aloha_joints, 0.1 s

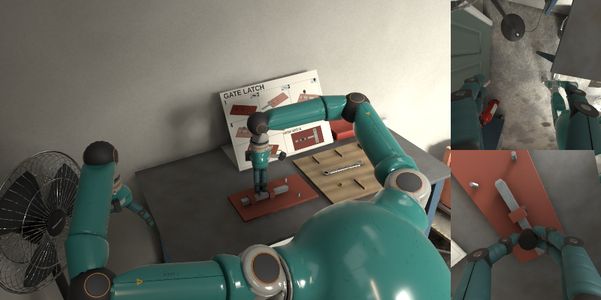R joints 127 53 -85 98 107 -86 -74, 495 -65 72, -1 0 -100, -82 57 1, 21, tips 0 -18 144, 12 19 146, -12 21 146. L joints 149 109 -96 106 -68 109 -60, 399 423 206, 0 0 -100, 0 -100 0, 126, tips 0 75 145, 12 -74 147, -12 -74 147. Torso joints 384. Base. Camera -406 544 942, 73 -40 -55, -51 -86 -7
[2.593, 1.896, -1.678, 1.849, -1.183, 1.908, -1.054, 1.00, 0.000, 0.075, 0.145, 0.012, -0.074, 0.147, -0.012, -0.074, 0.147, 2.211, 0.919, -1.476, 1.713, 1.861, -1.500, -1.284, 0.17, 0.000, -0.018, 0.144, 0.012, 0.019, 0.146, -0.012, 0.021, 0.146, 0.384, 0.000, 0.000, 0.000]

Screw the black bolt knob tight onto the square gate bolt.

[2.592, 1.896, -1.679, 1.849, -1.184, 1.906, -1.055, 1.00, 0.000, 0.075, 0.145, 0.012, -0.074, 0.147, -0.012, -0.074, 0.147, 2.241, 0.921, -1.524, 1.714, 1.882, -1.471, -0.805, 0.05, 0.000, 0.006, 0.132, 0.012, -0.001, 0.138, -0.012, 0.001, 0.139, 0.385, 0.000, 0.000, 0.000]
